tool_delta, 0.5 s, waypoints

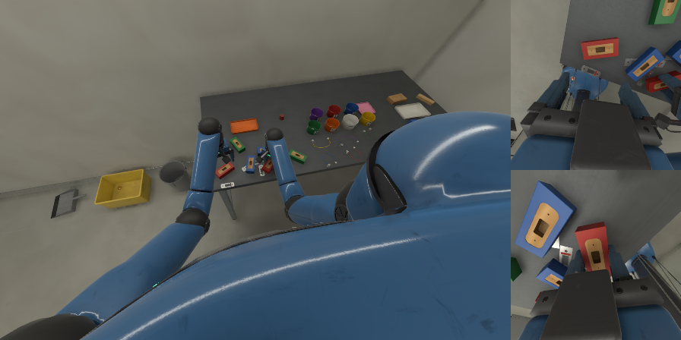R 81 787 481, 0 100 0, 82 0 -57, 45. L -155 662 411, 0 100 0, 92 0 40, 94. Camera 819, 0 87 49, 100 0 0

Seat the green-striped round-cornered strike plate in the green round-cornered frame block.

R517521499500500485495 L500500500
